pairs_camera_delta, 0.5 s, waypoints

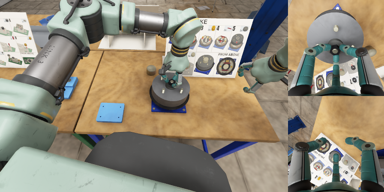R 434 -64 536, 18 22 96, -98 16 14, 56, tips 0 -36 146, 31 18 146, -31 18 147. L 123 -67 577, 0 58 81, -97 -18 14, 25, tips 0 19 147, 19 -12 147, -17 -9 147. Base. Head 13 54. Camera 563, 0 -59 -81

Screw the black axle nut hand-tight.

R: position x=+0 y=+0 z=+0 rotation rx=-0.6 ry=-0.4 rz=-0.1 grip=-1 thumb thumb_x=+0 thumb_y=+0 thumb_z=+0 index index_x=+0 index_y=-1 index_z=+0 middle middle_x=+0 middle_y=+0 middle_z=+0 | L: position x=+2 y=-1 z=+1 rotation rx=+0.4 ry=+43.1 rz=+60.0 grip=-17 thumb thumb_x=+0 thumb_y=-10 thumb_z=-5 index index_x=-16 index_y=+11 index_z=-8 middle middle_x=+14 middle_y=+6 middle_z=-7 | base forward=+0 left=+0 turn_left=+0.1
